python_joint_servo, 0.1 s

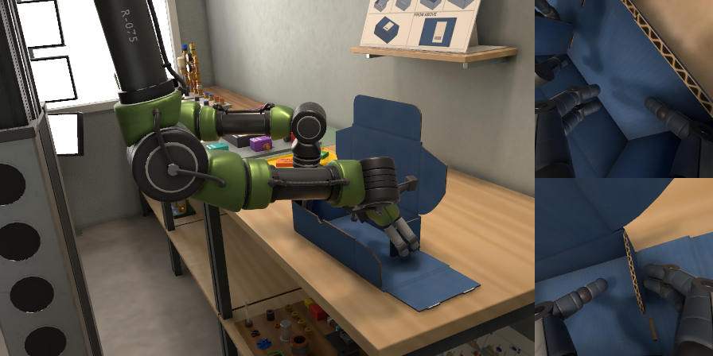R joints 0 -1 80 59 -61 61, 550 -113 829, 49 16 -85, -2 -98 -19, 45, tips 0 -29 128, 12 33 136, -12 34 140. L joints -25 3 84 -3 -95 -17, 487 15 830, 40 -34 -85, -63 57 -53, 57, tips 0 36 137, 12 -39 140, -12 -38 140. Torso joints 742. Base. Camera 42 -903 1301, 28 90 -33, 94 -32 -9
right.servo_j([-0.008, -0.022, 1.402, 1.035, -1.061, 1.060])
right.gripper.move(0.045)
right.move_thumb(0.000, -0.029, 0.128)
right.move_index(0.012, 0.033, 0.136)
right.move_middle(-0.012, 0.034, 0.140)
left.servo_j([-0.440, 0.057, 1.464, -0.055, -1.654, -0.288])
left.gripper.move(0.057)
left.move_thumb(0.000, 0.036, 0.137)
left.move_index(0.012, -0.039, 0.140)
left.move_middle(-0.012, -0.038, 0.140)
torso.move(0.742)
base.move(0.000, 0.000, 0.000)

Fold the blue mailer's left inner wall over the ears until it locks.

right.servo_j([0.009, -0.069, 1.582, 0.929, -1.208, 1.069])
right.gripper.move(0.041)
right.move_thumb(0.000, -0.026, 0.127)
right.move_index(0.012, 0.030, 0.135)
right.move_middle(-0.012, 0.032, 0.139)
left.servo_j([-0.441, 0.062, 1.431, -0.052, -1.620, -0.282])
left.gripper.move(0.062)
left.move_thumb(0.000, 0.040, 0.139)
left.move_middle(-0.012, -0.039, 0.140)
